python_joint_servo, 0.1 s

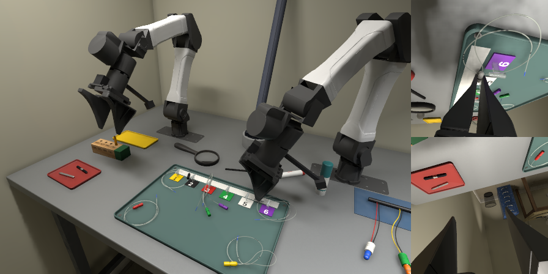R joints -2 -21 122 37 90 2, 366 -309 149, 67 -2 -74, 6 100 3, 75. L joints 39 -6 135 25 79 -44, 288 108 20, 20 -42 -88, 98 11 17, 8. Camera 751 217 422, -77 -44 -46, -49 87 -1
right.servo_j([-0.039, -0.374, 2.137, 0.644, 1.563, 0.035])
right.gripper.move(0.075)
left.servo_j([0.686, -0.108, 2.362, 0.439, 1.370, -0.766])
left.gripper.move(0.008)

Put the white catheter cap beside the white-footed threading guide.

left.servo_j([0.686, -0.104, 2.363, 0.421, 1.372, -0.765])
left.gripper.move(0.022)
